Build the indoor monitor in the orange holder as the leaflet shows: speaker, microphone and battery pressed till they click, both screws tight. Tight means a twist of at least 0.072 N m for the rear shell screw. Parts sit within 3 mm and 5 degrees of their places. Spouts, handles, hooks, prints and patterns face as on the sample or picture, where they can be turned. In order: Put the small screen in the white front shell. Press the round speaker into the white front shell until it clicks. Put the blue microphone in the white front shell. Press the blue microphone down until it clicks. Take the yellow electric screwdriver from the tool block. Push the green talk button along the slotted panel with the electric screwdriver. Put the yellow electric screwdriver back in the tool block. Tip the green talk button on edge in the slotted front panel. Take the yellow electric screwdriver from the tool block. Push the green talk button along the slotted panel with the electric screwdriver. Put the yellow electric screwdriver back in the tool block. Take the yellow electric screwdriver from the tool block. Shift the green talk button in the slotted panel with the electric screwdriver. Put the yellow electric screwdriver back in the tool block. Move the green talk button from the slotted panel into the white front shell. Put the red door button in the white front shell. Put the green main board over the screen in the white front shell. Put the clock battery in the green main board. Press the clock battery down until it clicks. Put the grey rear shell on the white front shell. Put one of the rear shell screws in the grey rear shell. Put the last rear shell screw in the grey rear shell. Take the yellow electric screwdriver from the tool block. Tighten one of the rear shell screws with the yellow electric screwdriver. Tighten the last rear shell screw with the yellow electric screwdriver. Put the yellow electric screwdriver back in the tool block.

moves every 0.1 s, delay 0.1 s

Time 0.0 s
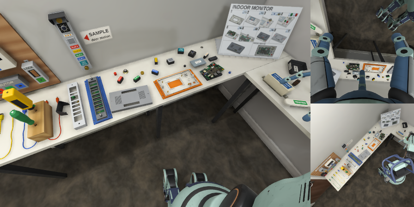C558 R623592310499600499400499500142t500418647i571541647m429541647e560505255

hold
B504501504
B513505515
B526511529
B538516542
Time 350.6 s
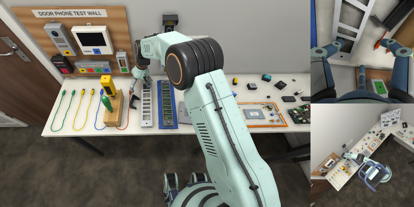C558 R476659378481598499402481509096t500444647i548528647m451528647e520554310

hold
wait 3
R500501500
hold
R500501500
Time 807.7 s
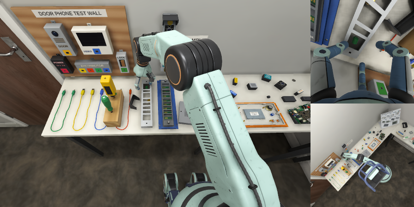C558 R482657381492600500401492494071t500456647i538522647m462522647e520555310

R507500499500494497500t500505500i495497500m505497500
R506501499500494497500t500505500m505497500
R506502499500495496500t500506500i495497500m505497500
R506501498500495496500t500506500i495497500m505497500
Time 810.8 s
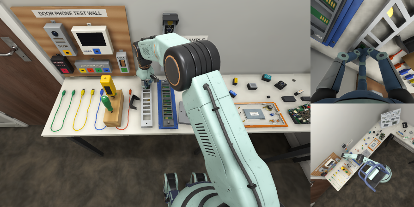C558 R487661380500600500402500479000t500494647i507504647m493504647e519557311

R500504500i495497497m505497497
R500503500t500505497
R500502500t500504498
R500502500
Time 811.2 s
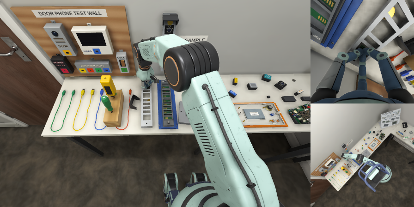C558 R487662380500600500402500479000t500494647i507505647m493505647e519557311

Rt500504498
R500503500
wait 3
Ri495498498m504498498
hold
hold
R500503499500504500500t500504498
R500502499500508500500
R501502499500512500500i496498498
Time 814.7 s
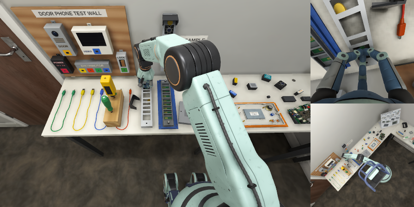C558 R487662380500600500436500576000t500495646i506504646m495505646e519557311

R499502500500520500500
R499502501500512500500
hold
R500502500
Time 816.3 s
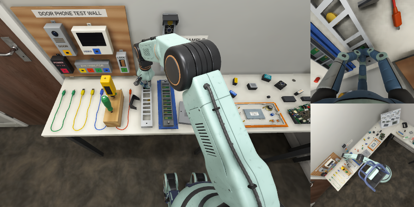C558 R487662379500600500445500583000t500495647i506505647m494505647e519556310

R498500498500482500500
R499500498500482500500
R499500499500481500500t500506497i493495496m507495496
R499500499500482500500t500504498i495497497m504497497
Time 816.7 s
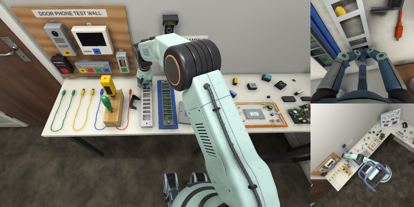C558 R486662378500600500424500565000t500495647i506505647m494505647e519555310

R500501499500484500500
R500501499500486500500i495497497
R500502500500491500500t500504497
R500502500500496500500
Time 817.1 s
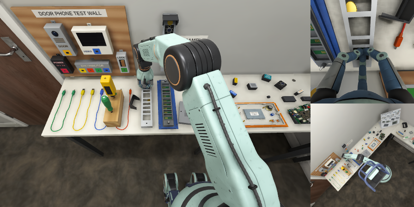C558 R486662378500600500412500548000t500494647i507505647m494505647e519556310

hold
R501502500t500504498
R502501500m504497498
R503501500
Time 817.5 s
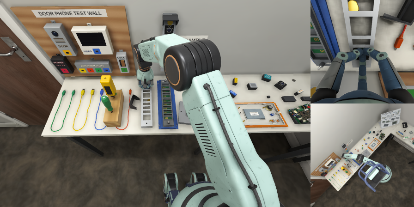C558 R487662378500600500412500547000t500494647i507505647m494505646e519555310

R503501500
R502501500
R501501500
R501501500
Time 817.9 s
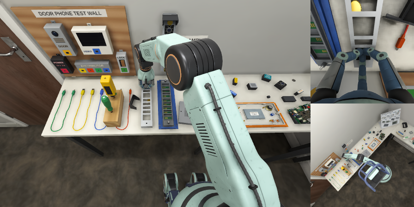C558 R488662378500600500412500548000t500494647i507505647m494505647e520555310

R500500500m504498498
R500499500500499500500
R498499500
R497499500
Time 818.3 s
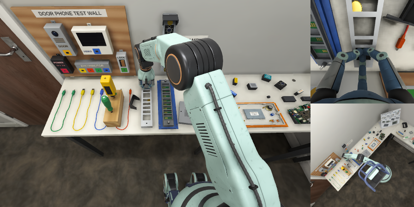C558 R487662378500600500412500547000t500494647i507505647m494505647e520555310

R497500500
R498501500
R499502500
R499502500
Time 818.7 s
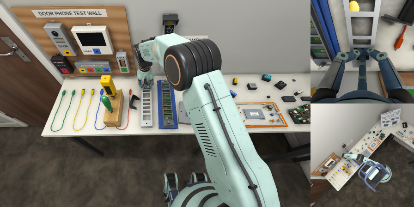C558 R486662378500600500412500547000t500494647i507505647m494505647e519555310

R500502500
R501502500
R502502500t500504498i496498497
R503501500
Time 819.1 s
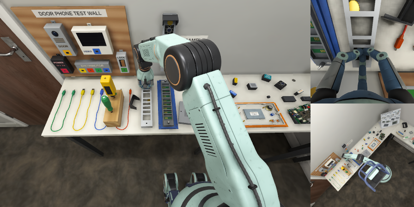C558 R487662378500600500412500547000t500494647i507505647m494505646e519555310

R503501500
hold
R501501500
R501501500
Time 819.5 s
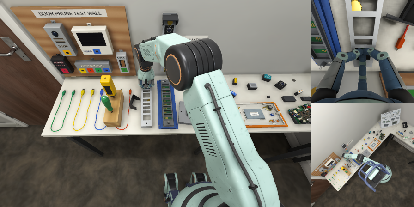C558 R487662378500600500412500547000t500494647i507505647m494505646e520555310

R501500500
R500499500
R499498501500495500500
R499498502500488500500i495497498
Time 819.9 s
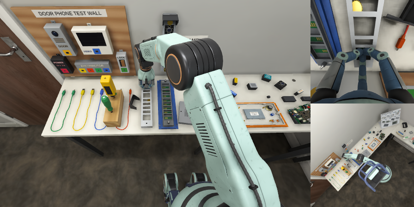C558 R488662378500600500410500544000t500494647i507505647m494505647e520555310

R498499503500484500500t500503498
R498499503500483500500
R498499503500482499500
R499499502500482499500
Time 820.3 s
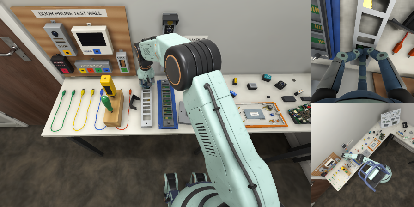C558 R487661379500600500403500524000t500493647i507505647m494505647e519556310

R500499501500483500500t500504498m504498498
R500499501500486500500
R500499501500492500500
hold
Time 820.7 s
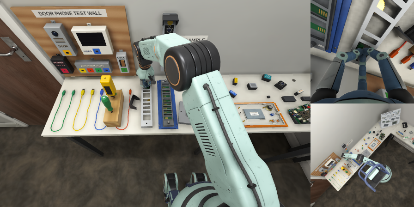C558 R487661380500600500400500500000t500493647i507504647m494505647e519557311

R500500500
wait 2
R501501500500498500500
R501503500500497500500
R501503499500498500500
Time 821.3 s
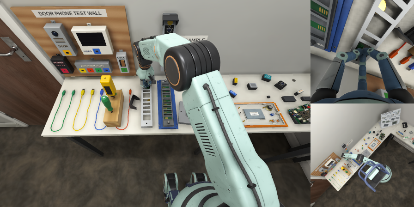C558 R487661380500600500400500498000t500493647i507504647m494505647e519557311

R501503499
R501502500
R501502500
R500502500
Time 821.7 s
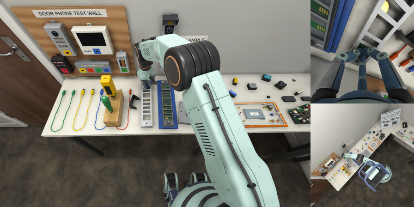C558 R487662380500600500400500497000t500493647i507504647m494505647e519557311

R500502500
R500501500500503500500
R500501500500506500500t500508496i490494494m509495495
R500501499500510500500t500512494i485491491m514492491
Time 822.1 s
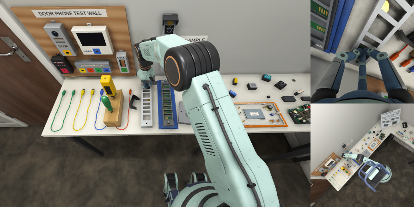C558 R487662380500600500400500500000t500493646i507504647m494505647e519557311

R500501499500512500500i487492492m512492492
R500501500500514500500t500507497i492495496m507495496
R500501500500516500500i492495495
R500501500500517500500t500508496i491494494m508494495
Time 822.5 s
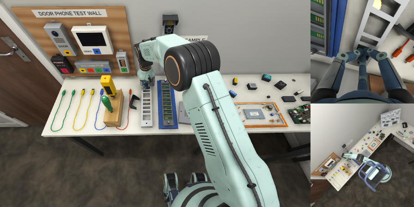C558 R487662380500600500402500519000t500494647i507504647m494505646e519557311

R500501500500518500500t500510496i489493493m510493494
R499501500500519501500t500511495i488493493m511492493
R499502500500519501500i487492492m512491492
R500502500500518500500t500512494i486491491m513491492
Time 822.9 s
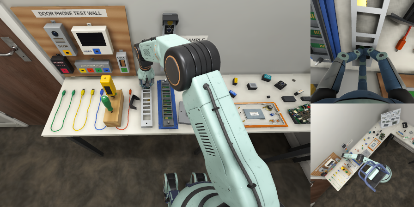C558 R487662380500600500411499545000t500495647i506505647m494505646e519557311

R500502500499518500500t500512493i485490490m514490491
R500502500499519500500
R500502500500518500500
R500502500500511500500
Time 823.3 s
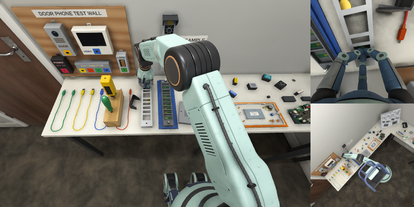C558 R487662380500600500424500565000t500495647i506505647m495505646e519557311

hold
hold
hold
hold
R500502500500506500500
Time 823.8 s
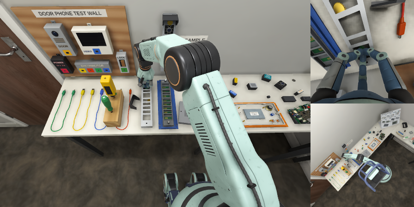C558 R487662380500600500431500572000t500495647i506504647m495505646e519557311

R500502500500512500500
R500502500500515500500
R500502500500516500500
R499502500500517500500
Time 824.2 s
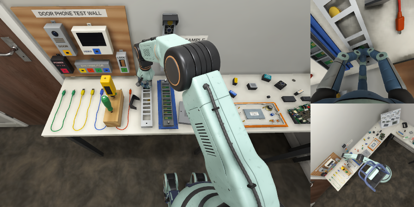C558 R487662380500600500442500581000t500495647i506504647m495505646e519557311

R499502501500518500500
R500502501500518501500
R500502500500517501500
R500502500500517500500
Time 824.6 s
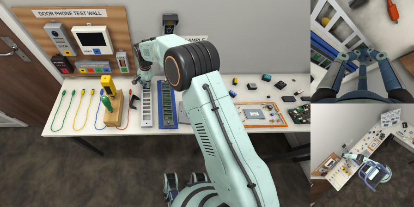C558 R487662380500600500465500594000t500495647i506504647m495505646e519557311

R499502500500517500500
R499502500499516500500
R499502500499515500500
R500502501500512500500
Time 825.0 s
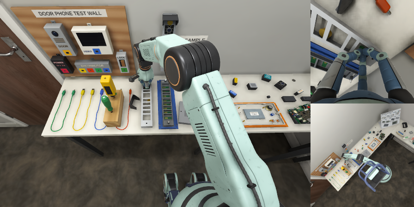C558 R487662380500600500492500600000t500495647i506504647m495505646e519557311

R500501500500509500500
R500501500500506500500
R500500500
R500499500
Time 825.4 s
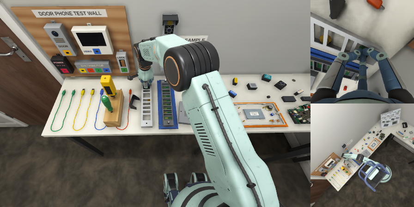C558 R487662380500600500503500600000t500495647i506504647m495505646e519557311

R500498500
R500495501500499500500i485491490
R500493501500497500500
R500493502500494500500
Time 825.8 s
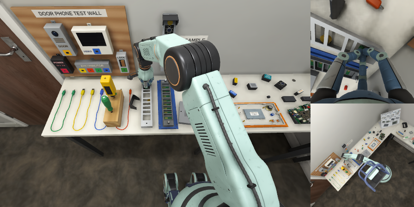C558 R487661380500600500503500600000t500495647i506504647m495505647e519557311

R500493503500491500500
R500495502500493500500
Rt500509495i489492493m511492493
Rt500504498i495497497m504496497
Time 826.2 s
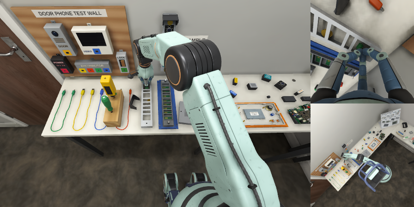C558 R487658381500600500493500600000t500495647i506505647m495505647e519556311

hold
Rt500504497i495497497m504497497
Rt500504497i495497497
R500499500t500504498
R500495500500499500500m504497498
R499491500500497500500
R497488500500492501500
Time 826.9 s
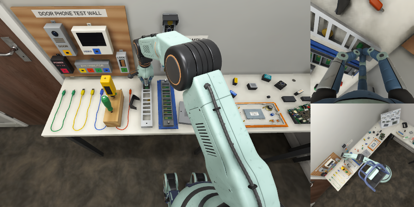C558 R487658381500600500492500600000t500494647i507505647m494505647e520555310

R496487500500487502500t500503498i496498498m504497498
R496491500500484502500t500491501i507504501m493503501
R495496500500482502500t500470503i527516503m472515503
R495499500501481503500t500455501i536520501m464520501
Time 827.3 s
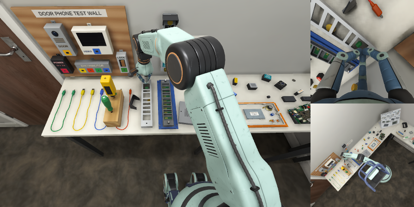C558 R485653381497600500472499596007t500489647i510506647m491506647e520553309

R495500499501482503500t500465499i534520499m465520499
R495500499501483502500t500477497i521512497m479512497
R495500500501482502500
R495500500501482503500t500496499i504501499
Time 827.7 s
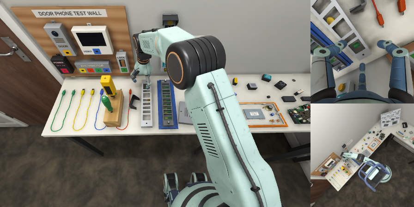C558 R483652381493600500447497585092t500446647i546527648m454527647e520553309

R495500500501482503500i501500499
R495500500502483502500
R495500500502483502500
R495500500502482502500
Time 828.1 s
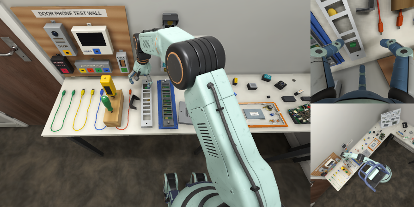C558 R480652381490599500426492567096t500444647i548528647m452529647e520553309

R496500500502482502500
R495500500502483503500
R495500500502483503500
R495501500503482502500
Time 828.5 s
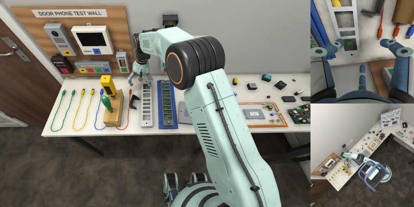C558 R478652381486599499412487545096t500444647i548528646m452529647e520553309

R495501500503482502500
R495503499503483503500
R496505499503484503500
R497507500502488502500
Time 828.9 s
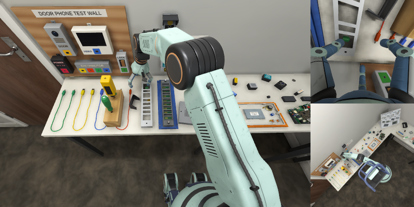C558 R476653381483598500404483523096t500444647i548528646m451529647e520554310

R498508500501492501500
hold
R499501500
hold
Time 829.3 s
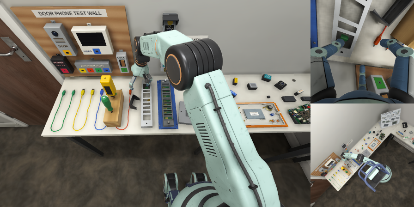C558 R475656380481598499402481509096t500444647i548528646m451529647e520555310

R500500500
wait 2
R500503502500503500500
R501506503500505500500
R501507502500504500500
